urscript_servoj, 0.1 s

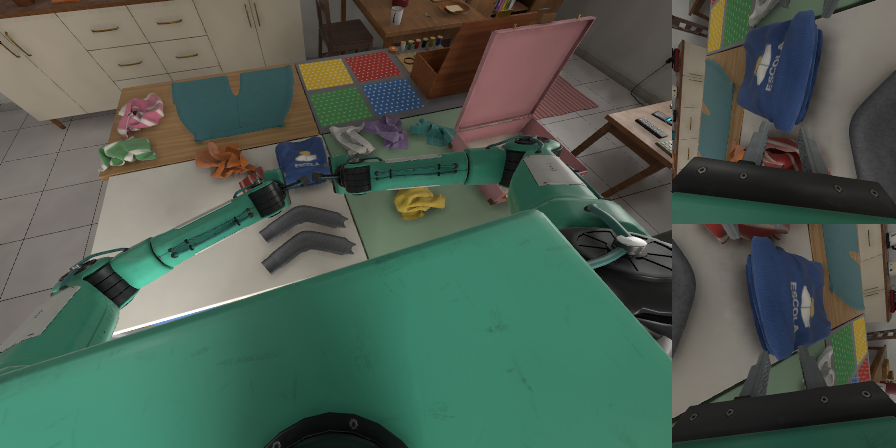R joints 57 46 -89 113 10 -57 -2, 614 -155 903, 74 17 -65, 66 -4 75, 37. L joints 48 25 -78 104 7 -67 -13, 616 -1 904, 73 -23 -65, -66 2 -75, 37. Torso joints 725. Base. Head -18 62. Camera 116 -21 1497, 45 -14 -88, -30 -95 0
servoj([0.9909, 0.7975, -1.5544, 1.9642, 0.1707, -1.0008, -0.0407]) # right
rq_move(170) # right
servoj([0.8415, 0.4337, -1.3661, 1.8222, 0.1295, -1.1696, -0.2293]) # left
rq_move(170) # left
set_torso([0.725])
set_base([0.000, 0.000, 0.0000])
set_head([-0.3098, 1.0810])

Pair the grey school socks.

servoj([1.0411, 0.8084, -1.5420, 2.0251, 0.3380, -1.0894, -0.0690]) # right
rq_move(163) # right
servoj([0.8706, 0.4427, -1.3350, 1.8853, 0.2687, -1.2784, -0.2474]) # left
